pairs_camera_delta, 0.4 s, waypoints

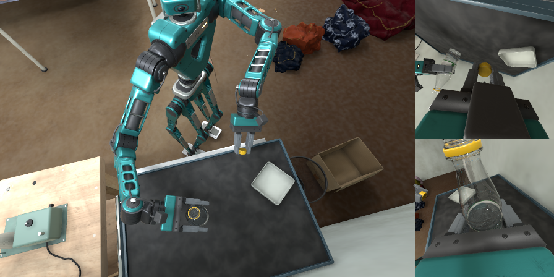R -13 237 603, 96 17 22, -6 91 -41, 63. L 121 38 689, -6 93 36, 99 0 15, 30. Camera 781, -6 -40 -91

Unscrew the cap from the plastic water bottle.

R: position x=-19 y=+63 z=-2 rotation rx=+1.0 ry=+1.6 rz=+1.4 grip=-5 | L: position x=+5 y=+32 z=+48 rotation rx=-3.5 ry=+14.5 rz=+6.4 grip=-6
